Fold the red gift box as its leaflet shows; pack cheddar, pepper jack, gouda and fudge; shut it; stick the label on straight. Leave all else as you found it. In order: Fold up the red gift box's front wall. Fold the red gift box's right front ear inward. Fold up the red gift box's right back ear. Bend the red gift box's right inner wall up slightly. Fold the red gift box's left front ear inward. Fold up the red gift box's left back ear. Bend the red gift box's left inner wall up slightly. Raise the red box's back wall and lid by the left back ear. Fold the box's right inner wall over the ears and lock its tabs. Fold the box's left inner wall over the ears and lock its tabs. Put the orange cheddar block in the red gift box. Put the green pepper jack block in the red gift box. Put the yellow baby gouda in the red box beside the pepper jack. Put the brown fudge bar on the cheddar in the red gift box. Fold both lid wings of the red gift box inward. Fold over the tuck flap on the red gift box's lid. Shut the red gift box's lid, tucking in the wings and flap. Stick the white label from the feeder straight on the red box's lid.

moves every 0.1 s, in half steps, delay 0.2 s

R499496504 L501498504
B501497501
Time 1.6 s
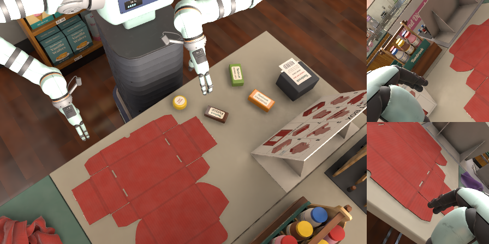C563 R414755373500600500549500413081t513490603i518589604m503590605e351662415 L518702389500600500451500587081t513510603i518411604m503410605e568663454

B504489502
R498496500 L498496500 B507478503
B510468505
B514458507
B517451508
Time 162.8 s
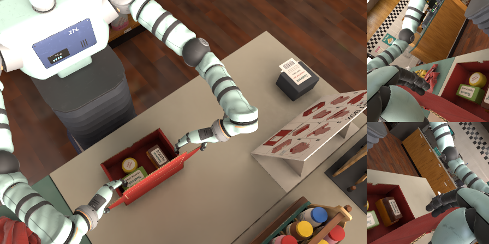C563 R458721301526594520547470583073t512497604i518582605m503582605e383699317 L512722339472594482594531516071t512503605i517419606m504419606e516696413

Rt500498500i500502500m500501500
Rt500496500i500505500m500504500
Rt500494499i500506499m500506500
Rt500494499i500505499m500507500
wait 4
R498518502t500505501i500495501m500495500 L497516505
R498536502500500498500 L497536505498498498500
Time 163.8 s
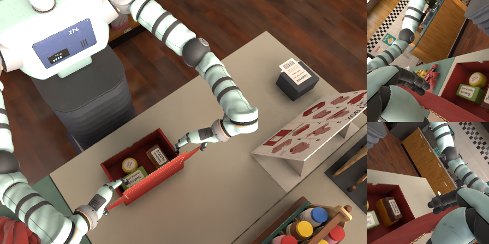C563 R458721301526594520547470583081t512489603i518589604m503590605e383699317 L512722339472594482594531516071t512503605i517419606m504419606e516696413

R499534504498506498500t500505501i500495501m500495500 L495534505497492496500
R499524506496514501500t500505501i500496500m500495500 L493522505499484496500
R496510511494524501500t500505501m500499500 L491508508501474496500
R493498516494532501500t500509501i500495501m500498500 L488498510499466494500
R491494518494536501500t500501500i500499500 L485494515499464494500t500499500
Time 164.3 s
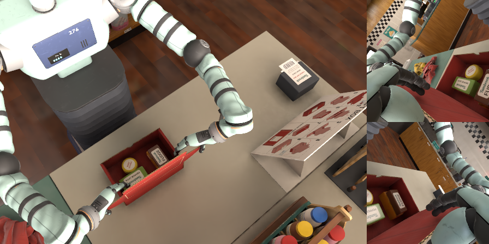C563 R458729302527595516553471580075t512495604i518582605m503583605e380704318 L511729340476595479593528525071t512503605i517419606m504419606e516702417

R492494520494536501500t501505501i500497501m500497500 L485494515499464494500t501494501i500503501m500501500
R494496520496536501500t501509501i500494500m500495500 L484496513499464494500t501485501i500509501m499505499
R495496519496536501500t502513501i500492501m500494500e463526509 L482496512499466496500t502477501i500514501m499508500
R498496521496536501500e471522509 L481496508500466498500t502480500m499507500
R500496520496536503500t502507500i500498500e477516506 L481496506502464498500t502489500i500505500m500504500
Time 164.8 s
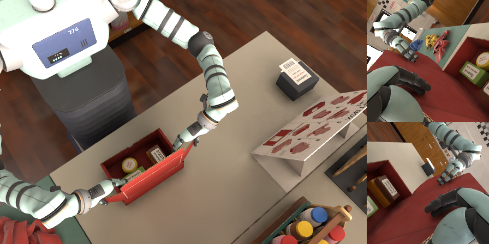C563 R457729306528596501577476559064t511502605i518576606m504581605e366712319 L508729343491596473581523555062t511497605i517424607m504421605e521710433

R504496522498536502500t502501500i500502500m499499500e483510505 L478496504502464498500t502498499i500501499m500504500
R506496523498536502500i500501499m499499500 L476498501501464496500t501501499m500504500
R511496524496536503500t501498499i500501499 L471496497501464496500t502498499i500503499m499507500
R517498527498534502500t501498499i500501499m499501500 L468496494502466498500t502496499i500504499m499507500
R526496532498528502500t502497499m499503500 L463496487502472498500t503497499i500503499
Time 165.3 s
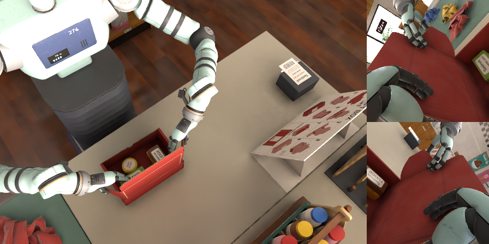C563 R458728311524596489593480529055t511507605i518573606m504575605e359716320 L503729343503596474558519579044t510488605i517432606m504429605e522713441

R530494531498520502500i500502500 L460494483502480498500t503498500i500501500m500502500
R524492520500512502500t503499500i500502500 L471492485502490500500t503499500i500499500
R512490510t503500501 L488488492t503505500i500494500m500495500
R493482493502500502500 L511482504502500502500t503511500i500488500m500489500
R479474477i500501500 L529474513503500504500t503517499i500485500m500485500
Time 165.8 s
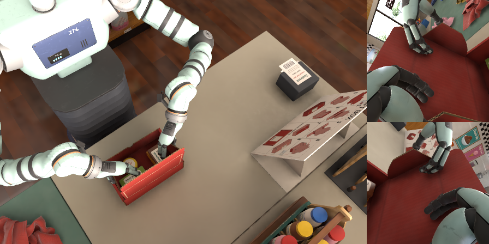C563 R464728317520597484598482511062t510501604i518575606m504576605e364716321 L495728340509597476542518589041t511489605i517435605m503435605e521713437

R478470470505498503500t501499500i500504500m500503500 L537470511503502504500t502515499
R482468467505496503500t501497500i500505500m500504500 L536468505503504504500t502511499
R490470478504496499500 L525470501501504504500t501506499
R496482491 L510480500t499497501
Lt498494501m500499500
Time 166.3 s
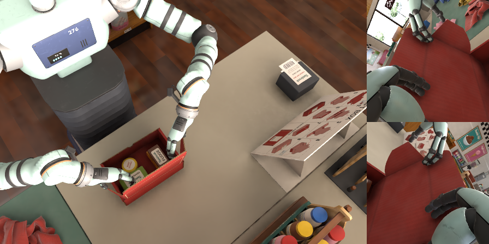C563 R460721310519597487598483512069t512499605i518580606m503580605e362710318 L503721341506597478544517588076t514508604i517420605m504420605e524708438

hold
R498496502t500501500 L498496502t499496500
R498486498502500498500 L502486500498500502500t500498500
R499470492506500497500 L506470497497500505500
R501452494507500493500 L505452495496500509500
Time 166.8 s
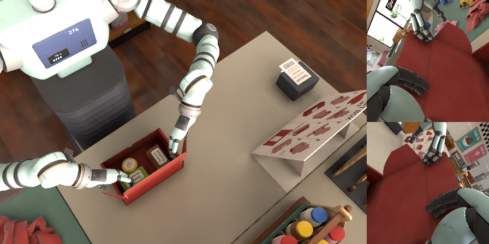C563 R459719309519597488598482513071t513498605i518581606m503581605e362709317 L504719341505597478544518588071t513503604i517419605m504419605e524706438

R506440497508502488500 L500438492492500514500
R520442498512504486500 L494442481489498516500
R535454500513504481500 L488454468487496519500
R547468499514502479500 L486470456487496519500
R555480498514502479500 L482480448485496519500
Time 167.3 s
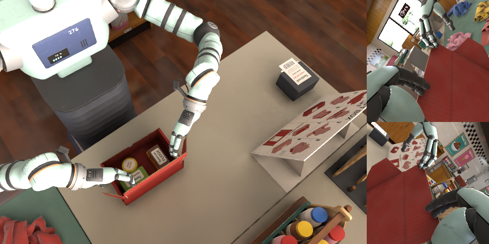C563 R463706308529596496595472509070t513498605i518581606m503581605e364705315 L504706337493596471540529587071t513502604i517419605m504419605e525702435

R543492500511504484500 L486492460489498516500
R523502502506502491500 L490502478494498509500
R509502504 L493504493494498503500
hold
R498498502
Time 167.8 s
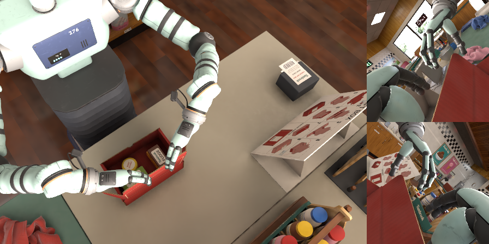C563 R474704308541591506591458504070t513498605i518581606m503581605e372708317 L500704326481591463533542585071t513502604i517419605m504419605e521705427

hold
hold
hold
hold
L500496500
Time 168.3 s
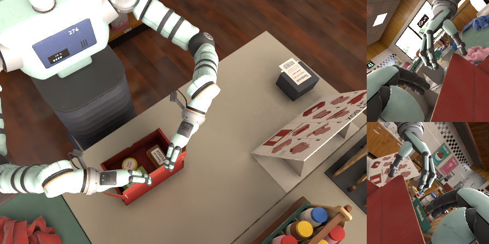C563 R475704308542591505591458504070t513498605i518581606m503581605e373708318 L500704326481590462533542584071t513502604i517419605m504419605e521706427

hold
hold
R498516502 L498516502
R500532502 L496532503502500500500
R500534502500498498500 L496534503500502500500
R499530504497494496500 L495530505498506498500
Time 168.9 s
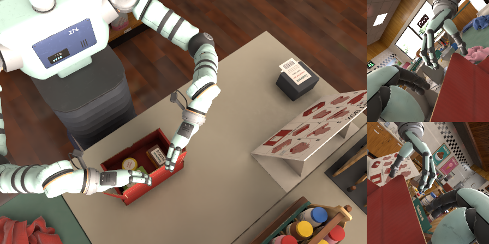C563 R474706308542591505591458504070t513498605i518581606m503581605e372709318 L501706326481591462533542584071t513502604i517419605m504419605e520707428

R494518509491486494500 L492518510491514494500
R491504516486478490500 L488504514486522490500
R486498523483474487500e496524513 L484498521482526489500
R481496528485472483500 L479498528478528490500
R477498531484472481500t499500500 L479498530476528492500
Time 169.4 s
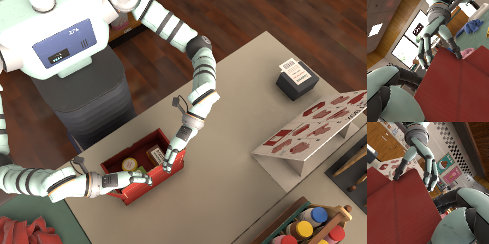C563 R474713309546589504588454516070t513498605i518581606m503581605e371715321 L499712327481589459543545578071t513502604i517419605m504419605e519712430

R477502529484474479500 L479500530476526492500
R477506529483476477500 L480506532474524491500t498500500i501501500
R475512527481476477500t497501500i501499500 L482512532472524491500
R476516525480476479500t496501500 L486516531473522487500i502502501
R479520520476478482500t495500500 L489520527475522484500t497499500
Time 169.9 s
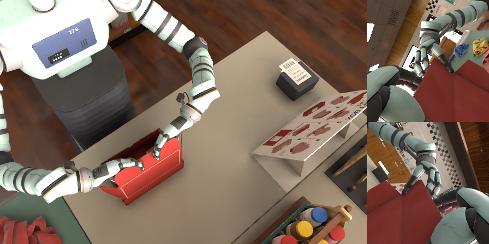C563 R469713317561579504571444543072t515497605i517582605m503581605e366724326 L494713335477580444564556553072t515503604i517418605m504419605e516721436

R483524517473480487500i502497500 L490524522478522480500t496500500
R486526513470480491500t495500499 L491526518483520475500i503505501
R489524506469482498500 L496526513489518472500e493506497
R494524501469486506500i502494501 L501524506496514468500t497499500i503507501e500496492
R497516496470494516500i502494502 L504516501506506466500t498499500i502508501
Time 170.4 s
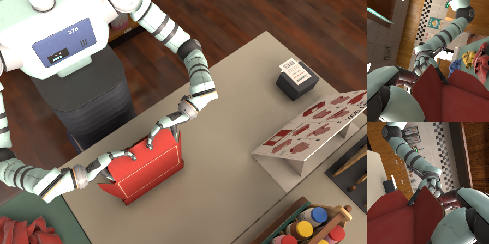C563 R464718322572569499551448568073t513497605i517584604m503581605e363731331 L490718341477570432581552526073t513503605i517415605m504419605e512729440

R499506492474502523500i501494502 L508506499512498467500i501508501
R500500490476506523500t498498500 L509500496514492469500i501508501
R501498486474508523500i501494501 L511498494514490467500t499500500
R505496483472508522500t499498500 L514496489510492466500t501500500
R508496478469506518500t500497500i500496500e523470481 L517496485507496464500
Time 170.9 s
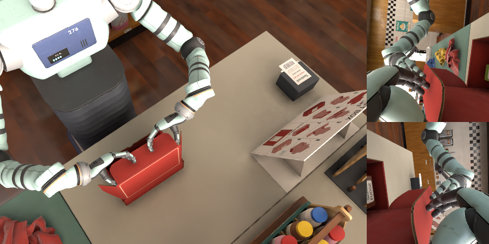C563 R463722320562577483554475580070t511499604i518581605m503581605e363725326 L492722342497577436593525526070t511502605i518419605m504419605e515724439

R514500475468504516500e528476487 L518502478505498464500t502502500i500503501
R518502474470504516500t501497500 L520504476504498467500t501501500i500502501
R512496477482508512500i500500501 L517502483501498475500i500501501
R503486481497512507500t502500500i500501500 L513498495501498486500
R494474489513516504500t501501500i500502500 L508496509501500496500i500501500
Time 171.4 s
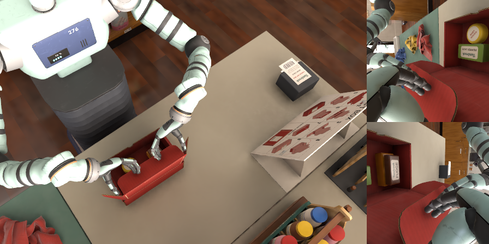C563 R466723313546578458560507580070t511497604i518577606m503581605e369717321 L498723337525578442595492530069t512501605i518422606m504419605e518715432

R489468494523520502500i500503499 L505492517499502504500
R487468494529524501500t501501500 L506490521500502508500
R486472490530524498500 L506492521500502510500
R489484484528522499500 L508494519498500511500
R492498479529522501500 L509498517498498513500
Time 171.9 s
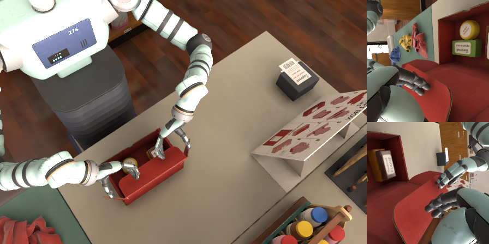C563 R464717309536585461573501569071t512497604i518580605m503581605e369711318 L501722338527577442595490530070t512502605i518420606m504419605e520714434

R494504477529522501500 L511498516501496514500
R493506475528522499500 L512500518501496514500i501502500
R494506477528524499500 L512500518499496514500
R494510479527524501500 L509498515497498517500i501502500
R495518487527522501500 L508502511496502521500
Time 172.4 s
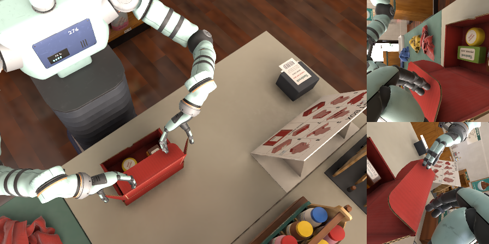C563 R461717304530593479585484549070t513498604i518581605m503581605e367710318 L504722343518579442595501532070t512502605i518420606m504419605e521715439

R499524496524520499500 L507506505493506528500i500501500
R505528503524518499500 L504510501490508532500
R505530505524518499500 L502512500488510533500
R503530506522520500500e501528516 L500510498489508530500
R502526510522520498500 L496508499491504528500
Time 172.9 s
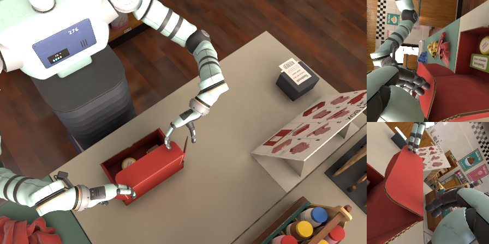C563 R461723301527596498593474525070t513498604i518581605m503581605e365713319 L505723345498578438593524528070t512502605i518419605m504419605e519720443

R500516520518522497500 L482506499500492520500i500502501
R499506529513522493500 L465504500508480511500
R495500536510518490500 L456502504508480500500
R491500540506510487500 L453504511507486497500e489518516
R489504541501500482500 L454508517505494493500
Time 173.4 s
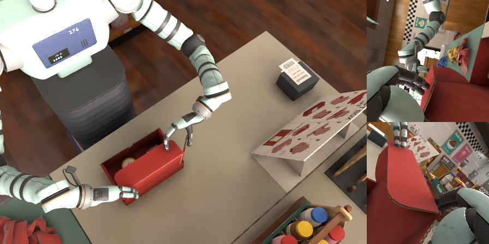C563 R462730305531595510595469501071t513498604i518581605m503581605e363720323 L502725344484575435584544530070t512502605i518420605m504419605e515726444

R488508543498494478500 L455512521502502489500
R486508543496492476500 L458516524500506490500i501500500
R486510543496490478500 L460518526500508490500t501498500
R483514540497490484500t502502500 L464520527499510486500t501497500
R483518538496490491500t503502501 L467524529499514484500m500501500
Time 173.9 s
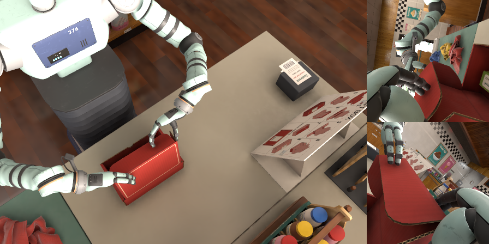C563 R460731317547588511588453500072t511496604i518581605m503581605e355731331 L490729349493578437586536535072t512504604i518420606m504419605e513730449

R482520536495488495500t504503501 L471528530501514484500t501495501i500499500
R482522532495488497500t505503501 L473530531501512484500t501494501m500502500
R481524530496488499500t505504501 L475534529501508482500
R483524528496488501500t505504501 L479534526501506482500t501494501m500503500
R486518521496490501500t505504501e493512516 L484528521501506486500t501494501
